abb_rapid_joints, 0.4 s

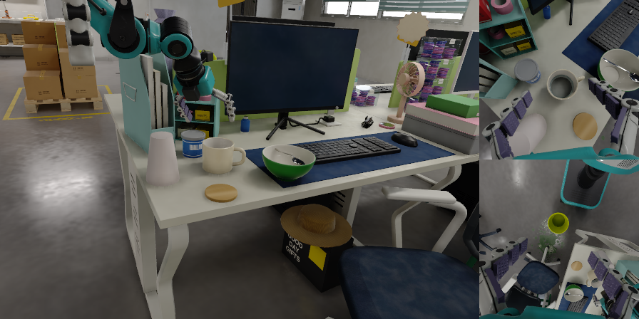R joints 3 -3 103 0 90 -3, 432 -199 359, 0 0 -100, 0 100 0, 116. L joints -13 46 130 -29 68 -109, 739 133 159, 46 35 -81, 75 -64 15, 110. Torso joints 138. Camera 420 -658 420, 43 81 -41, 90 -44 7
T_ROB_R: MoveAbsJ [2.8,-3.3,102.6,-0.1,89.9,-2.8], vmax, fine, tool0;
T_ROB_R: g_MoveTo 116.0;
T_ROB_L: MoveAbsJ [-13.0,46.0,130.3,-28.9,68.2,-108.9], vmax, fine, tool0;
T_ROB_L: g_MoveTo 110.0;
Set_torso [137.8];

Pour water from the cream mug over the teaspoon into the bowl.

T_ROB_R: MoveAbsJ [2.9,-3.3,102.6,0.0,89.9,-2.8], vmax, fine, tool0;
T_ROB_L: MoveAbsJ [-13.6,51.8,135.8,-32.2,64.9,-123.5], vmax, fine, tool0;
